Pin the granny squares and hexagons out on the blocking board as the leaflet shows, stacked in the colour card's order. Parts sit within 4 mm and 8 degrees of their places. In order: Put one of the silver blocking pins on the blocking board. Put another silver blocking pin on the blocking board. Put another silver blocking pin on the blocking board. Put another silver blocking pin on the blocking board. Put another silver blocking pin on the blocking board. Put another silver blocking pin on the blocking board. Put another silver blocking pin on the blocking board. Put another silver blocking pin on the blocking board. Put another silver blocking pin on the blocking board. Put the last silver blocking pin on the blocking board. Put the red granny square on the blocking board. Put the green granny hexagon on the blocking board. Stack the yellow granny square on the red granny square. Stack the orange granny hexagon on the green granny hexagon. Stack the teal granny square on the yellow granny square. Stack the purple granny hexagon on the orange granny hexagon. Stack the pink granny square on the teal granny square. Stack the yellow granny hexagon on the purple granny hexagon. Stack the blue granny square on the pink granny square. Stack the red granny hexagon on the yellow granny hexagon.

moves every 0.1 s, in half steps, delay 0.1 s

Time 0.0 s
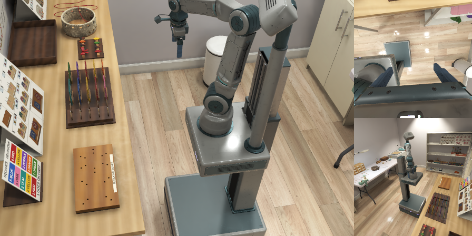C546 R507788639499600500483500599110e566709576

hold
B500500498
B500500491
B500500482
B500500472
B500500464
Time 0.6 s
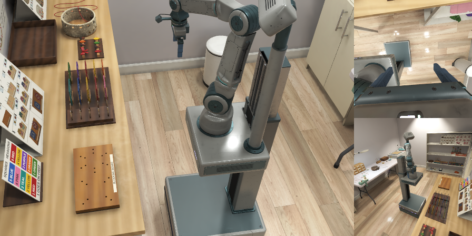C546 R508788640499600500486500599110e566709576

R501500502 B500500456
B500500449
B500500442
B500500436
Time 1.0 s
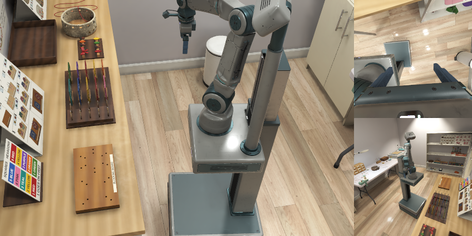C546 R517788647499600500498500600110e565709576

B500500431
B500500426
B500500422
B500500419
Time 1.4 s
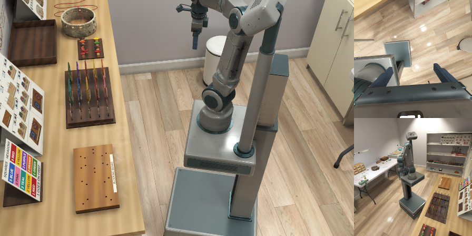C546 R532788656499600501519500598110e565709576

B500500418
B500500417
B500500417
B500500418
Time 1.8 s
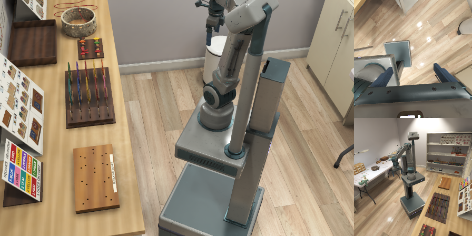C546 R552788662500600501542500591110e565709577

B500500420
B500500423
B500500427
B500500432
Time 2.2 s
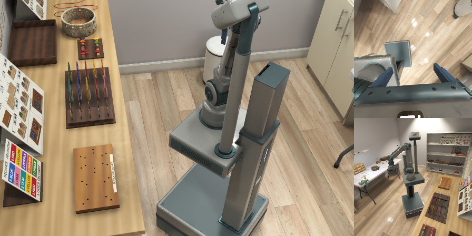C546 R573788663500600501562500578110e564709577

B500500438
B500500445
B500500452
B500500459
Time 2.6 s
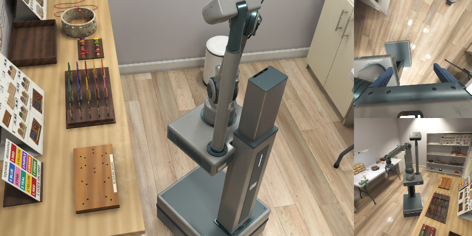C546 R589788660500600501576500565110e564709578

B500500468
B500500477
B500500485
R497500500
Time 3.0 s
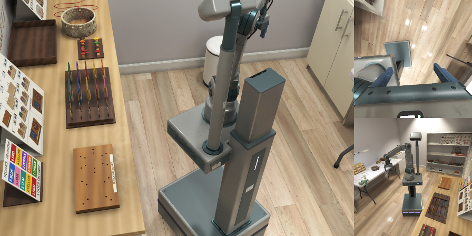C546 R597788657500600501582500557110e564709578

B508500499
B522500501
B537500501
B548500500
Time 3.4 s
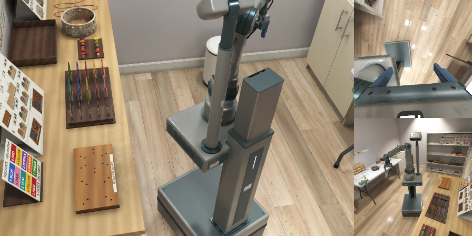C546 R596788660500600501583499556110e562709581

B553500500
B552500500
B545500500
B533500500
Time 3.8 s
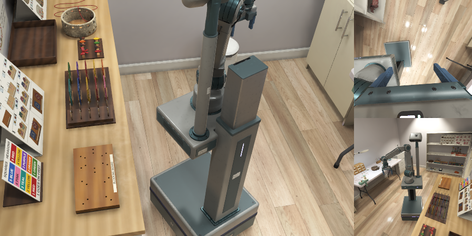C546 R583788679500600501583500556110e550709599

B518500500
hold
hold
hold
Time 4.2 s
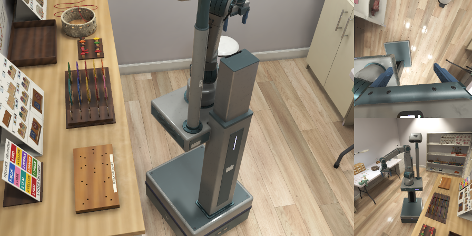C546 R578788686500600501583500556110e545709607

hold
hold
hold
hold
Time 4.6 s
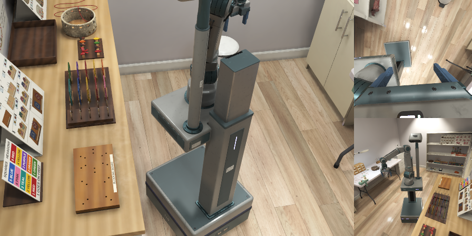C546 R578788686500600501583500556110e545709607

R500508500e500510500
R500524500e500524500
R500538500e500536500
R500548500e500540503
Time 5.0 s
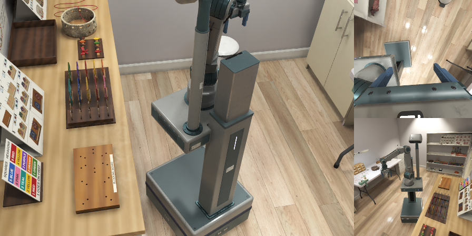C546 R578792686500600501583500556110e545711607

R500550500e500540503
R500544500e500540500
R500542500e500540500
R500540500e500540500
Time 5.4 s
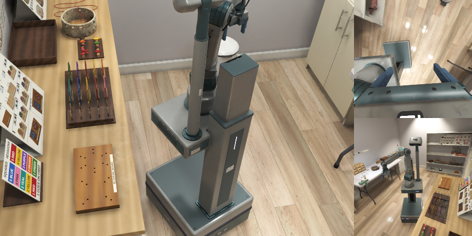C546 R578802686500600501583500556110e545720607

R500538500e500540500
R500538500e500540500
R500538500e500540500
R501538502e500540500
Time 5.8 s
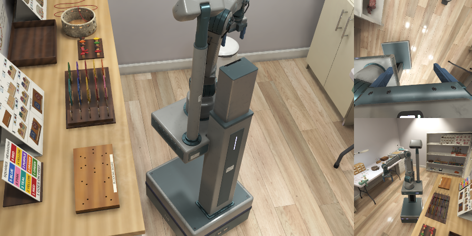C546 R578811686500600501583500556110e545729607

R501532502e500542497
R500522500e501536494
hold
hold
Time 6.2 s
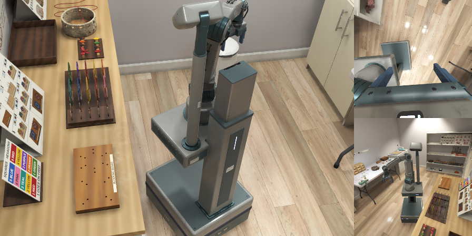C546 R578817686500600501583499556110e545738607

hold
hold
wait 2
R497502502
R492502506500498500500
